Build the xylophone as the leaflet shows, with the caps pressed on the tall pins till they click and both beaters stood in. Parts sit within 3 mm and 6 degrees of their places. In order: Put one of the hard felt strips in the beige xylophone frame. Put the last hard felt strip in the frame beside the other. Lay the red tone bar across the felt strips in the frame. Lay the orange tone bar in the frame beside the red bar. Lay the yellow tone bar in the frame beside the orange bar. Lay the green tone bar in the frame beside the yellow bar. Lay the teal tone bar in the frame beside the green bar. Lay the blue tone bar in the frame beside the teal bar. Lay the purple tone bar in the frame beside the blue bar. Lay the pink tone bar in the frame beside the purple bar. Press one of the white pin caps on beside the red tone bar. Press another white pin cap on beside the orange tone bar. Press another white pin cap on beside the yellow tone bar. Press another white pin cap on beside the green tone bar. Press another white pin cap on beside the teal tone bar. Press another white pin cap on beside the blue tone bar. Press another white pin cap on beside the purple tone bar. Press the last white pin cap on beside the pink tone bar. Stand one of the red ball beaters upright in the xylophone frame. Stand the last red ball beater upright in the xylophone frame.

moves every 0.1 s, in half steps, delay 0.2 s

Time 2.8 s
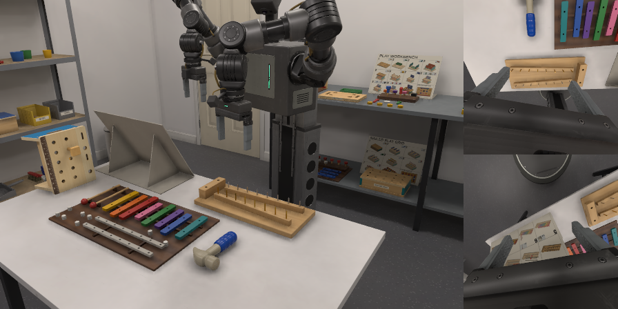C521 R460582620500600500562500421110e445476673 L498591505500600500438500579110e558506515

hold
R500496500 L500496500
R500484500e500484500 L500484500e500484500
R500466500e500466500 L500466500e500466500
R500450500e500452500 L500450500e500452500
R501440501e502446506 L501440501e500446503
R501440501e502448506 L501440501e500446503
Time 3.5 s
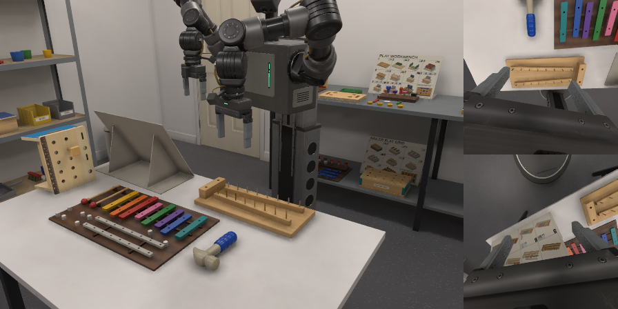C521 R460579620500600500562500421110e445474673 L498588505500600500438500579110e558504515

R500448500e503450503 L501446501e501450501
R500454500e499454499 L500454500e500454500
R500456500e499454499 L500456500e500454500
R500454500e499454499 L499456499e499454499
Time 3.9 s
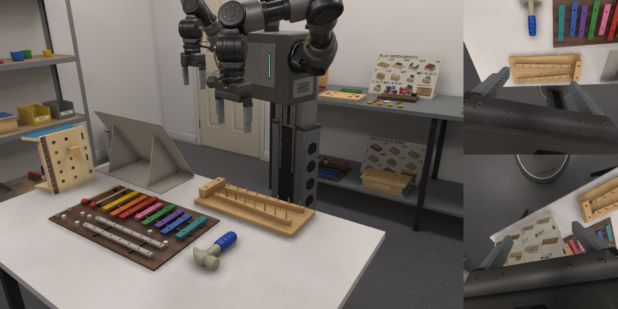C521 R460568620500600500562500421110e446464674 L499577506500600500438500579110e558494515

R500452500e500452500 L500452500e500452500
R500456500e500454497 L500454500e499454499
R501464501e496458493 L501464501e500458497
Re496472493 L500480500e499474496
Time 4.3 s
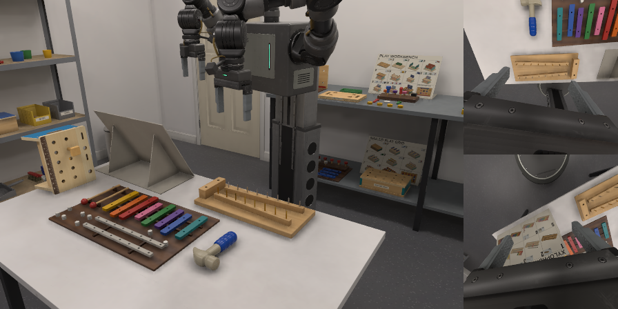C521 R460560620500600500562500421110e445455674 L498568505500600500438500579110e558485515

R500494500 L500494500
hold
hold
hold
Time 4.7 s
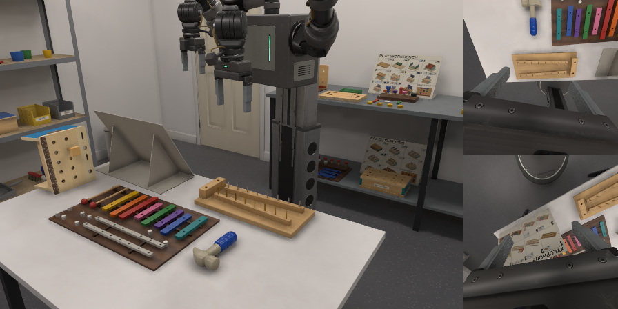C521 R461555620500600500562500421110e445449672 L499564505500600500438500579110e558480515

hold
B502500500
B512500500
B527500500
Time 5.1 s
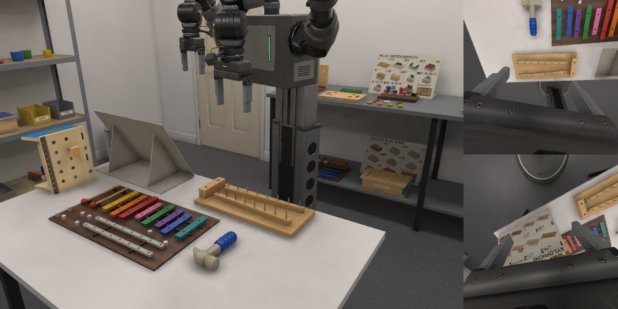C521 R460555620500600500562500421110e445449672 L498564505500600500438500579110e558480515

B542500500
B553500500
B558500500
B559500500
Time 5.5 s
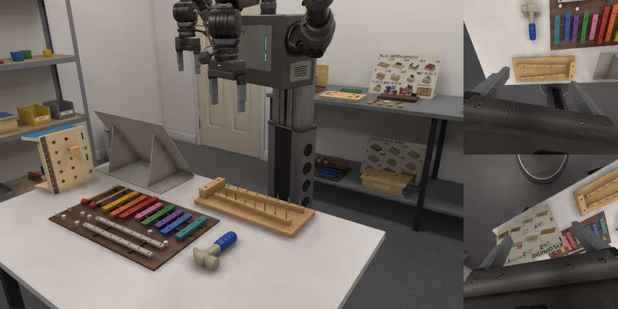C521 R454555615499600500562500421110e437449666 L492563501499600500438500579110e551479509

B554500500
B542500500
B528500500
B511500501
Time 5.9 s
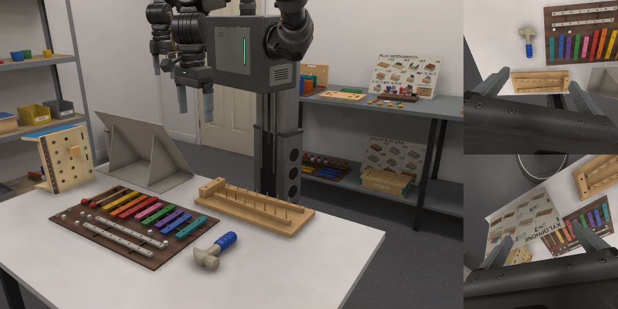C521 R434556599500600500562500421110e419449652 L472564484500600500438500579110e532479495

B502500505
B499500514
B500500525
L500502497 B500500535
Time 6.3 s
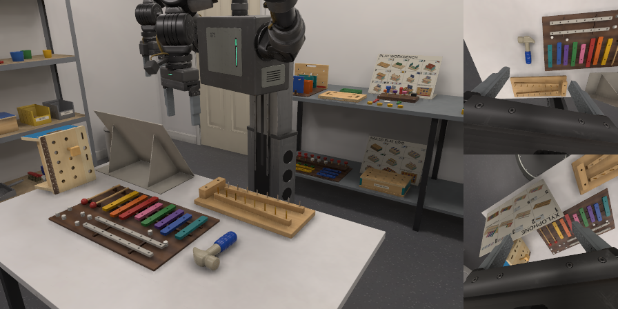C521 R428556595501600500562500421110e413449647 L466564480501600500438500579110e527479490

L499504493 B500500544
B500500552
R503498500 L506498500 B500500561
B500500566
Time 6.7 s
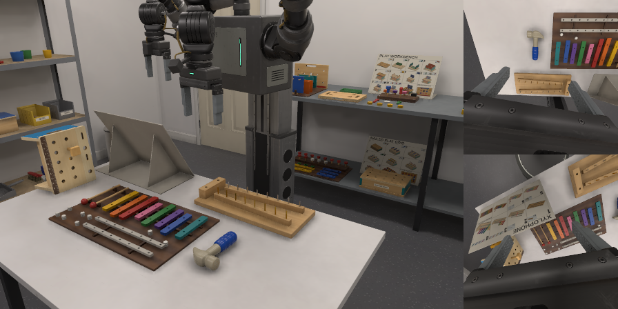C521 R432555589500600500568500426110e413449638 L479563477500600500432500574110e540480491

R504498502 B500500573
B500500578
B500500582
L501500501 B500500585
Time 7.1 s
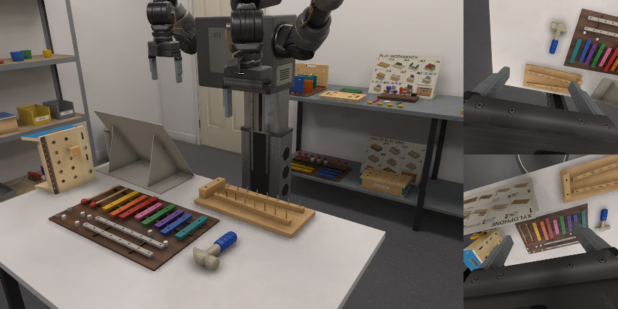C521 R443555572500600500581500442110e414449618 L512563473500600500419500558110e566480498

B500500585
L503498503 B500500586
B500500586
R500500500 B500500583
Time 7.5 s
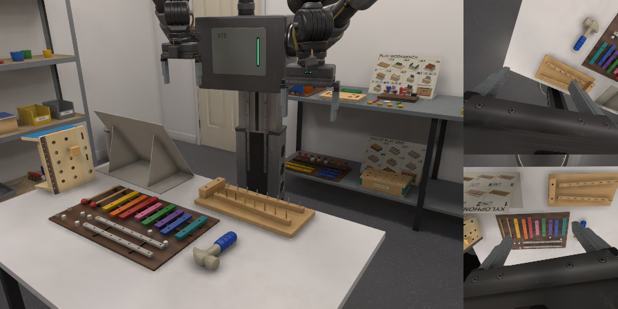C521 R457555558500600500591500460110e420449594 L545564474500600500409500540110e597480513

B500500580
B500500574
B500500570
B500500564
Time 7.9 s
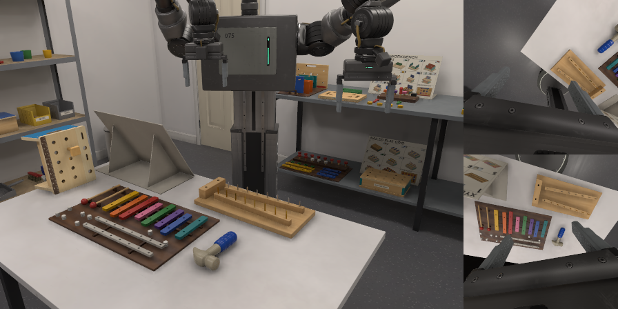C521 R480555544500600500599500486110e433449572 L587564488500600500401500515110e623480536

B500500555
R496500501 B500500548
L496500498 B500500538
B500500529
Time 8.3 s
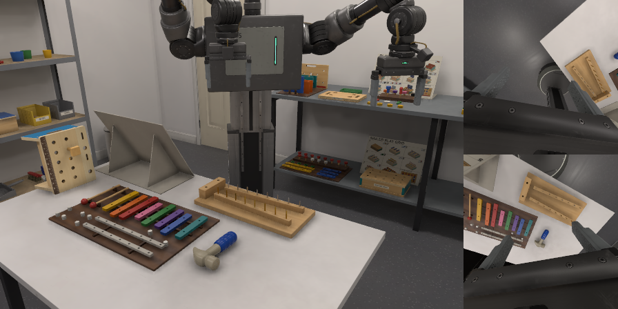C521 R497555539500600500600500504110e445449557 L612564503500600500400500496110e640480557

B500500519
R497500500 L496498498 B500500510
hold
hold
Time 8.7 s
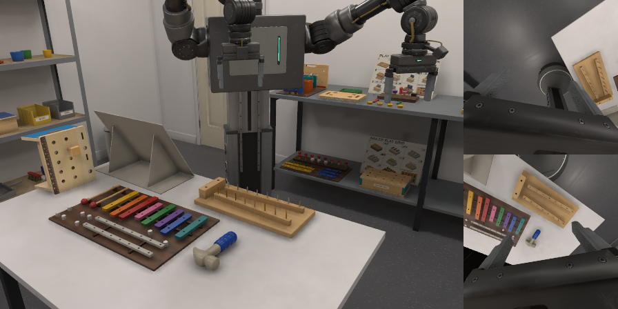C521 R505555537500600500599500513110e452449551 L623564512500600500401500487110e646480568

R497500500
hold
hold
hold
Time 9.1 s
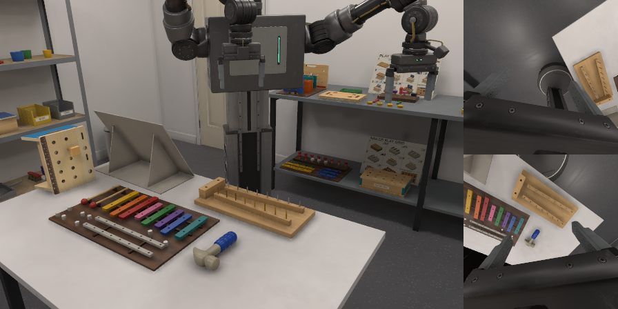C521 R505555537500600500599500514110e453449550 L624563512500600500401500486110e646480568

R486512494500502500460
R470524487500506500460
R448540477500518500460e457536461
R438548472500530500500e445546453
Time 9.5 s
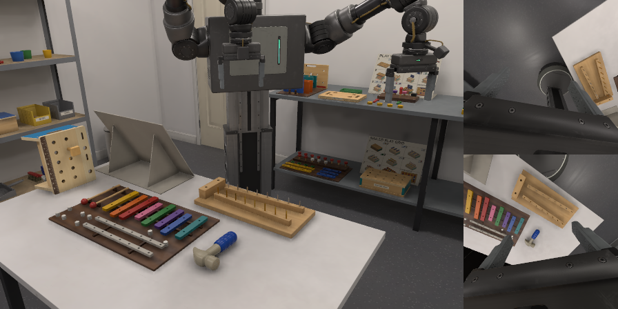C521 R505556537500600500599500513110e452450550 L624564512500600500401500487110e646480568

R434550471500540500460e442552453
R441546472500542500460e443552457
R446542476500544500460e443554460
R448540477499544501460e441562461
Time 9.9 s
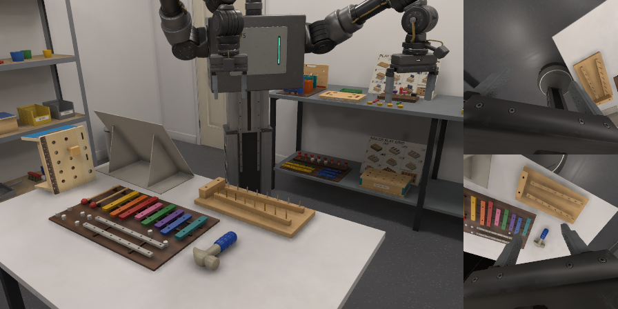C521 R495564532500600500600500497070e443457542 L624564512500600500401500487110e646480568

R448540477499544501500
R446542476500544500500e445558474
R446542476500544500500e443558478
R446542476500544500500e444558483
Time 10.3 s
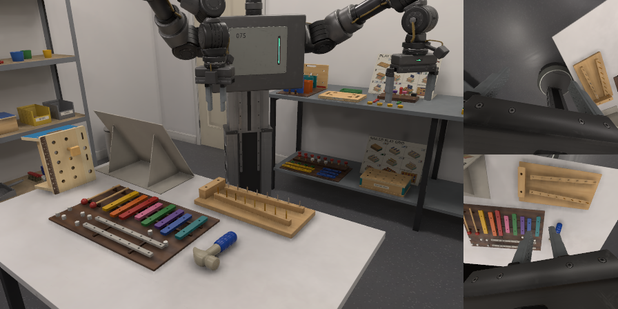C521 R484572528500600500595500469026e432468535 L624564512500600500401500487110e646480568

R446540476499544501500e444562485
R449540476499544501500e445558490
R448542477500544500500
R449542476500544500500e451552499
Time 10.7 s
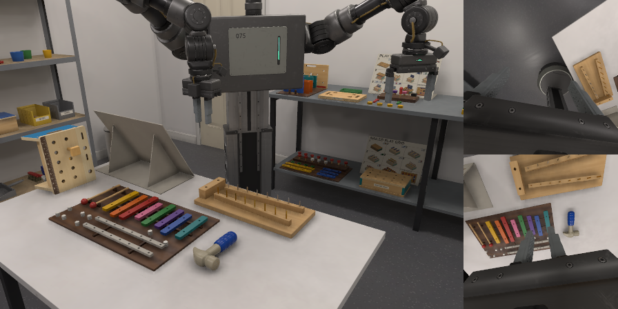C521 R476579523500600500584500446026e421479532 L624564512500600500401500487110e646480568

R446540476500544500500e449558500
R446540476499544501500
R446542476499544501500
R448542477499544501500
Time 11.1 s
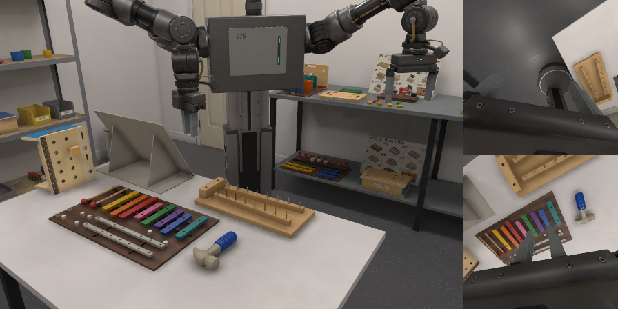C521 R465588518500600501562500422026e412490531 L624563512500600500401500487110e646480568

R449540476500544500500
R449540476500544500500e458544513
R446542476500544500500e458554513
R446542476499544501500
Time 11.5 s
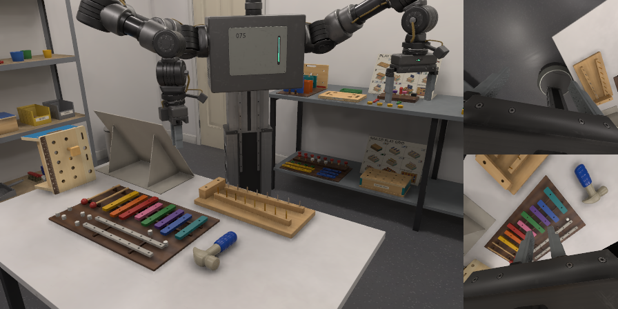C521 R455595514500600500538500407026e404498532 L624564512500600500401500487110e646479568

R446542476499544501500
R448542477499544501500
R448540477499544499500
R449540476499544499500
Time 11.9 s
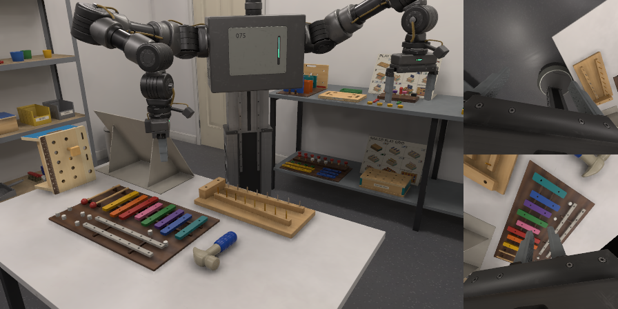C521 R445603509500600500509500400026e397507535 L623563512500600500401500487110e646479568

R448540474500544500500
R448540477499544501500e481540512
R448540477499544501500e478542514
R446542476499544501500e484538512
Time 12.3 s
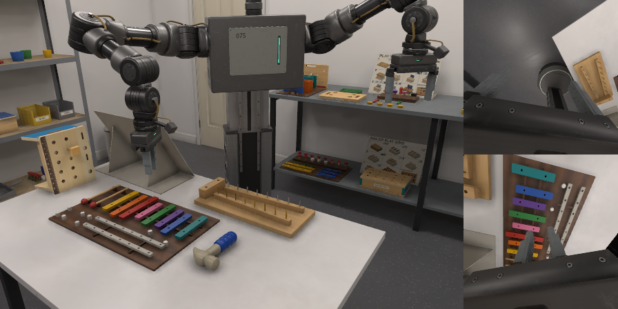C521 R436610505500600500484500401026e393513537 L624564512500600500401500487110e646480568

R441546472500540500500
R435550469500536500500
R444544473500524500500
R456534480499512501500
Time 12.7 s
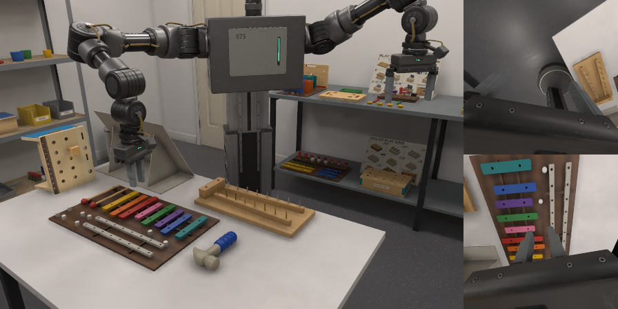C521 R426618500500600500456500410026e390520539 L624564512500600500401500487110e646480568

R477518489
hold
hold
hold
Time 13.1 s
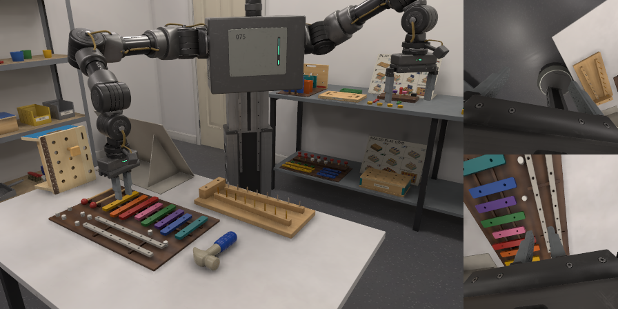C521 R416626496500600500444500417026e389524540 L623563512500600500401500487110e646480568

hold
R499514501
R497532503
R497556505
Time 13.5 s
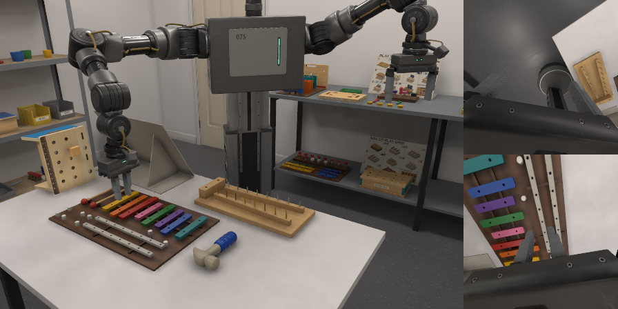C521 R416626495499600500444500417026e389524540 L624563512500600500401500487110e646480568

R496574504
R497584503
R499582501499502499500
R499564501
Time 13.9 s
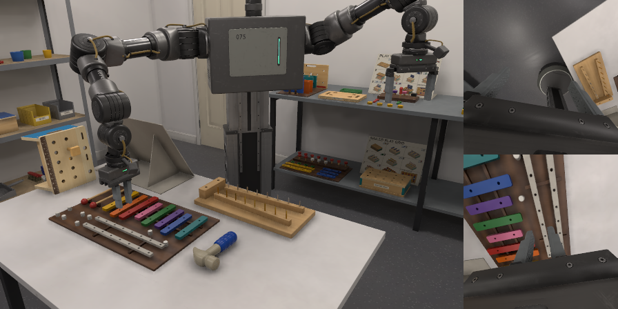C521 R415635496499600500444500417026e390529538 L624563512500600500401500487110e646480568

R499544501
R500520500
hold
R500500500
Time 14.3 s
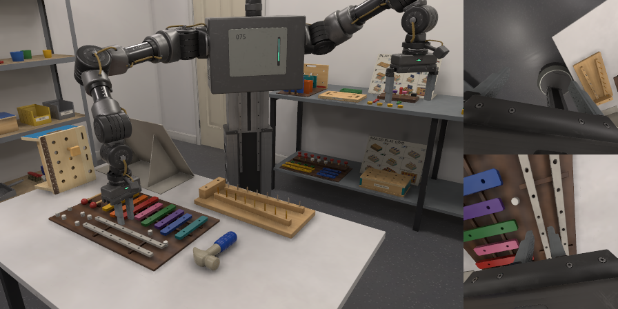C521 R415648496500600500443500418026e393537537 L624563512500600500401500487110e646480568

hold
hold
R500508500
R499518499
R499530499
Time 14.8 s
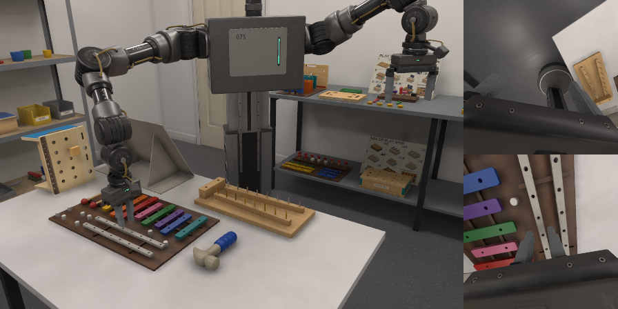C521 R415649496500600500443500418026e393538537 L624563512500600500401500487110e646480568

R499536499e518518490
R501532499
R500522500
R501512501
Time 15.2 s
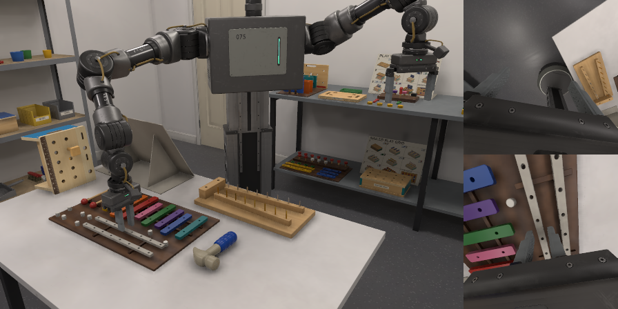C521 R415654496500600500443500418026e395540536 L624563512500600500401500487110e646480568

hold
hold
R500498500500500500474
hold
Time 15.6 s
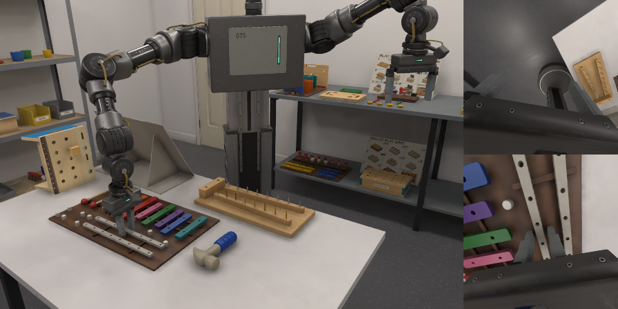C521 R415657496500600500443500418026e396542535 L624564512500600500401500487110e646479568

hold
hold
R500500500
hold
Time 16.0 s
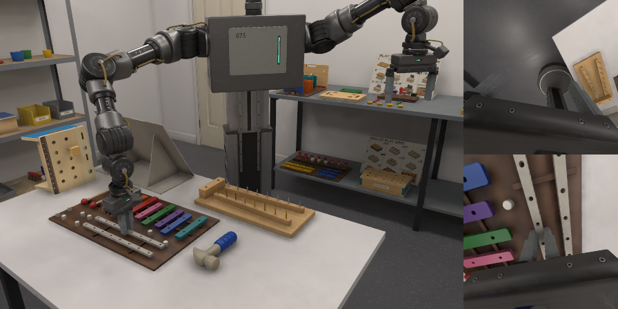C521 R415657496500600500443500418014e396542535 L624564512500600500401500487110e646479568

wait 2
R501480501
R504458502
R517428504
R535412509e478460511
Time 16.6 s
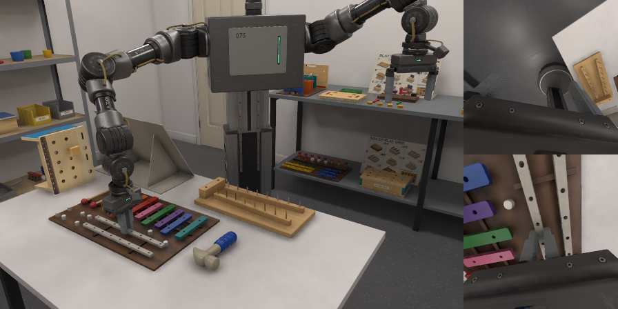C521 R415655496500600500443500418013e396541535 L624564512500600500401500487110e646479568

R567416518500502500500e488468505
R592438528
R614466532503504500500
R624486534
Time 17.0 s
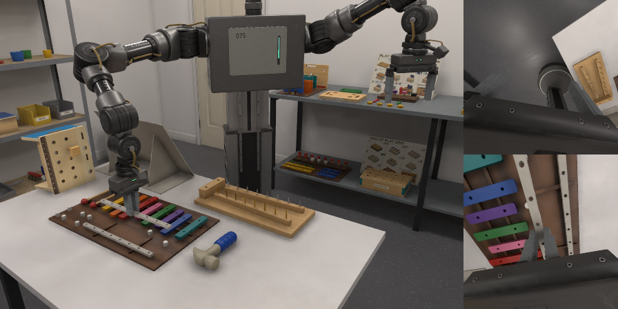C521 R423640498500600499443499418013e392534537 L623563512500600500401500487110e646480568

R624498534503504500500
R625500536
R623500536499504499500e575508452
R624500537e585510451
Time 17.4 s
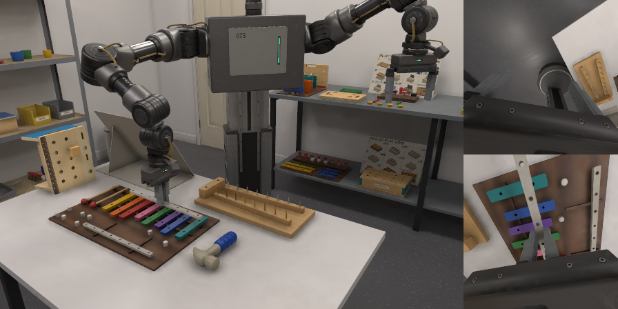C521 R443637504500600500441500419013e400534531 L624564512500600500401500487110e646480568

R624500537500504500500
R624500534
R624500534500502500500
R627500534500502500500e617508463
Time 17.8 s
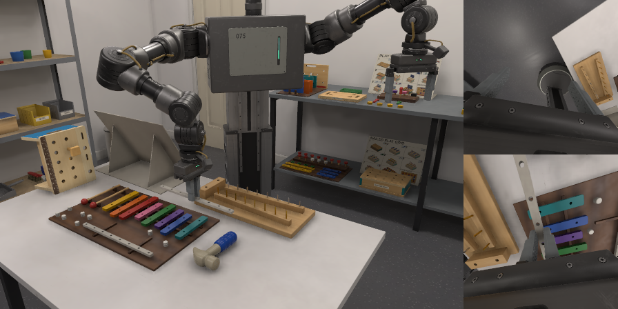C521 R469637511500600500439500421013e415536522 L624563512500600500401500487110e646480568

R623500536500504500500e619502469
R621502534
R614506532
R600512529500502500500
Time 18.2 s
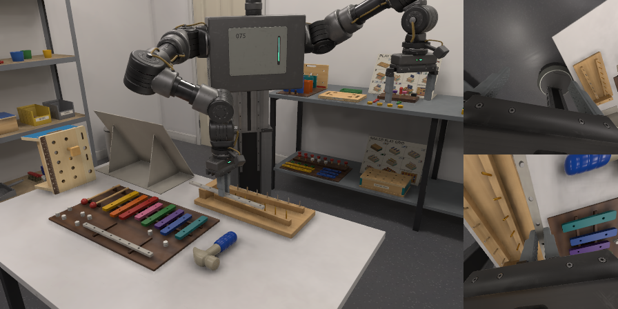C521 R492637518500600500438500422013e437539515 L624563512500600500401500487110e646480568

R570520521
R540524512
R515518505
hold
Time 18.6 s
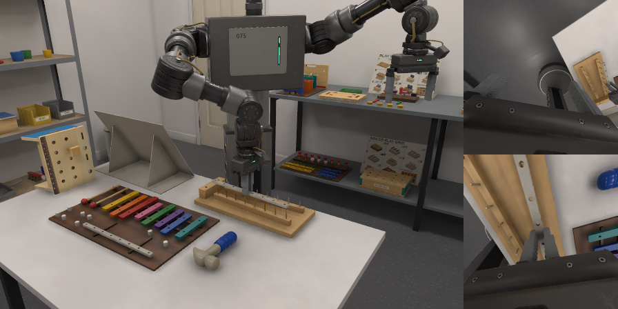C521 R509640523499600500437499423013e456542513 L624564512500600500401500487110e646480568

hold
hold
hold
R499498499
hold
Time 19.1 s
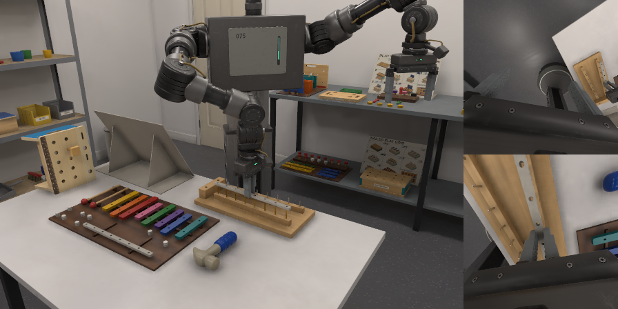C521 R510642523500600500437500423013e458544514 L624563512500600500401500487110e646480568

R497502497
R499508499
R499512499
R500512500
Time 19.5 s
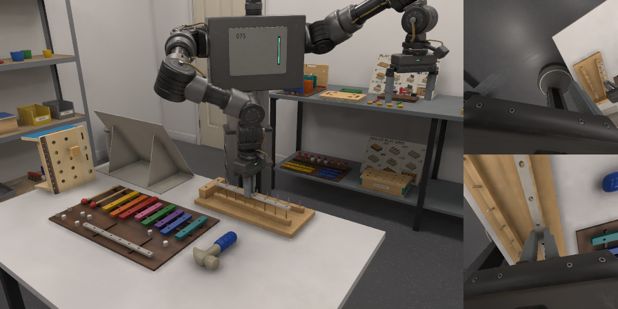C521 R510642523500600500437500423013e458544514 L624563512500600500401500487110e646480568

R500512500
R500514500
R500514500
R501514501
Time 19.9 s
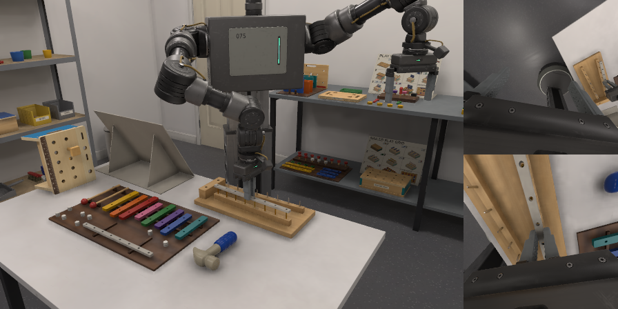C521 R510644523499600500437500423013e458546514 L624564512500600500401500487110e646480568

R500512503
R499512501
R499512499
R499514499
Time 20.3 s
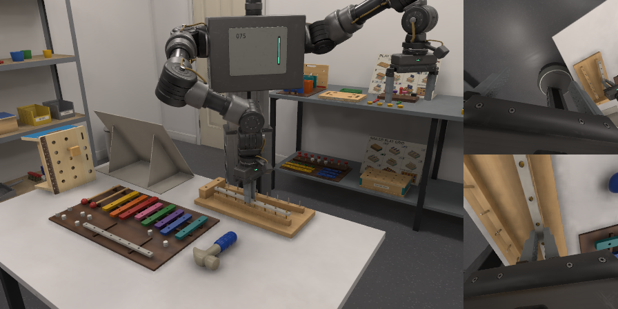C521 R510647523500600500437500423013e458548515 L624564512500600500401500487110e646480568

R500514500
R501512501
R501510501
hold
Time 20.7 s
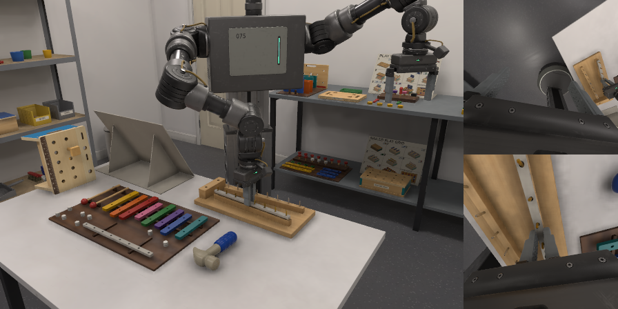C521 R510649523499600500437500423013e458549515 L624564512500600500401500487110e646480568

hold
hold
R499500499500500500511
hold
hold
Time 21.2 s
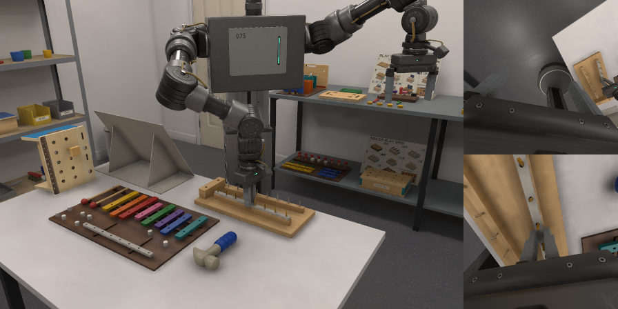C521 R510650523500600500437500423013e458550515 L624563512500600500401500487110e646480568

hold
R500496500
R500482500
R497462500
R478444493500500500503
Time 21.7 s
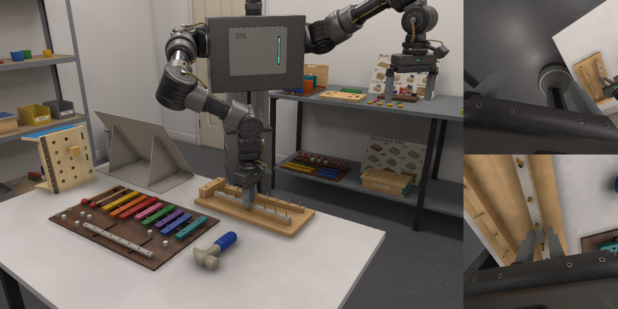C521 R510650523500600500437500423024e458550515 L624564512500600500401500487110e646480568

R451436484
R418448471
R396470464501498499500e399460504
R382488460
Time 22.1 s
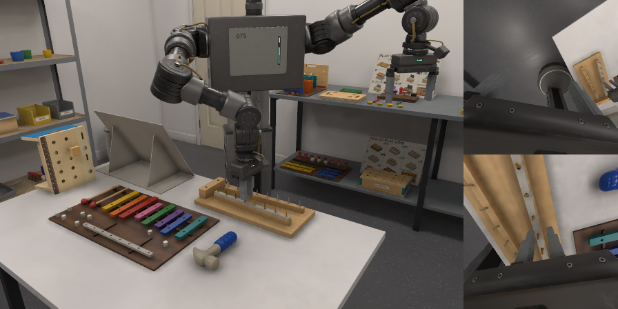C521 R506641521500600499437499423024e453544514 L624564512500600500401500487110e646480568

R382496460500496500500
R382500460
R382500458500496500500
R383500459
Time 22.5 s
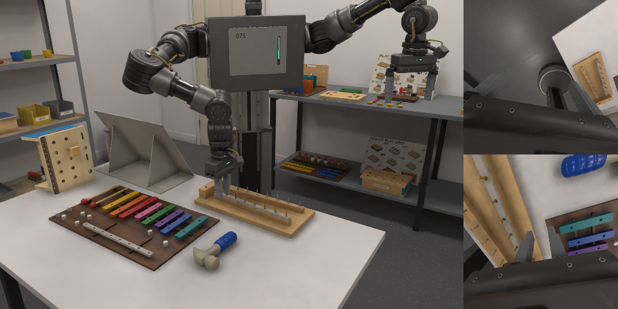C521 R486637514500600500438500422027e433538516 L623563512500600500401500487110e646480568

R382500458500498500500
R383500459500496500500e423482537
R381498456e433482536
R382498458
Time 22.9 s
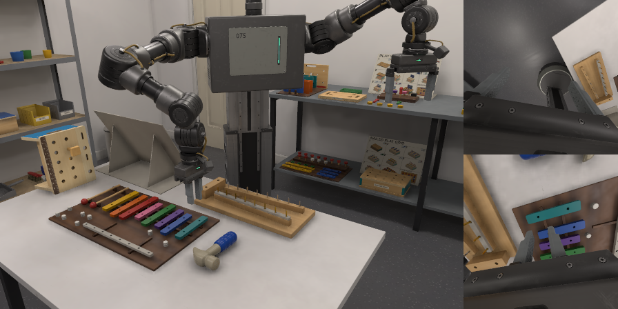C521 R464637506500600500439500421027e415535522 L624564512500600500401500487110e646480568

R382500460500498500500
R382502460499496501500
R381500459
R382504458499496501500
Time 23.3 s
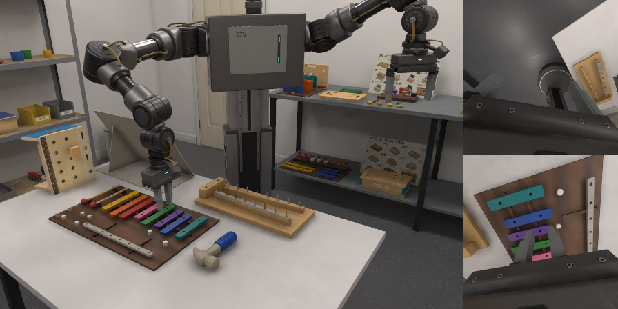C521 R445637499500600500441500420027e402532529 L624563512500600500401500487110e646479568

R386514459
R402532464500498500500
R417550472
R449554481
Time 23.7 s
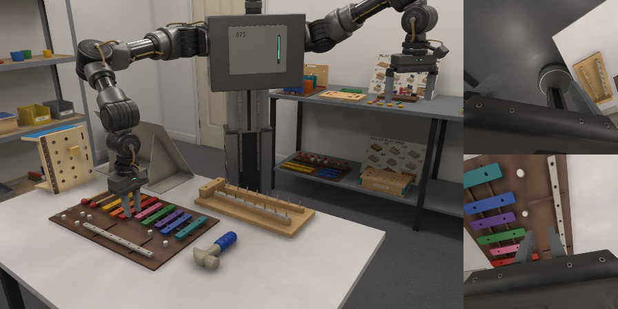C521 R420638490500600499443500418027e396532534 L624563512500600500401500487110e646479568

R475546490
R496528498
hold
hold
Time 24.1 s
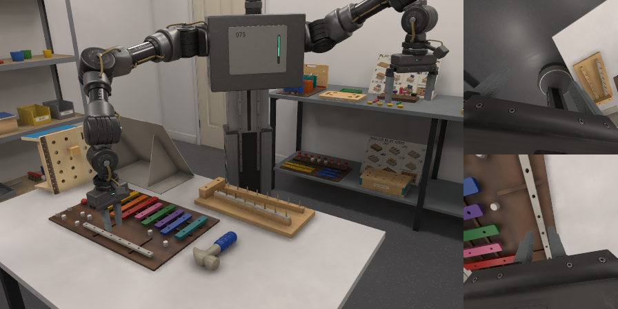C521 R408646487500600500443500418027e397538533 L623563512500600500401500487110e646479568

R500498500
hold
hold
R500508500
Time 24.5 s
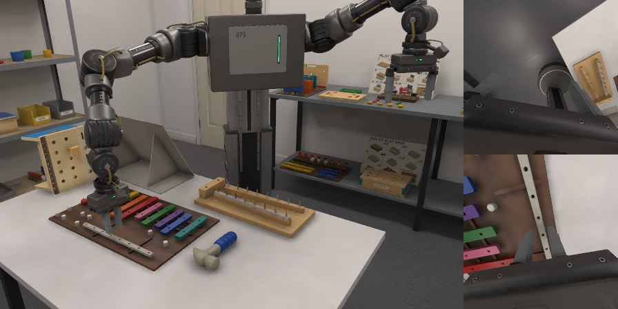C521 R408649487500600500443500418027e398539533 L624563512500600500401500487110e646479568

R501518499
R501530499
R501536499500498500500
R500532500
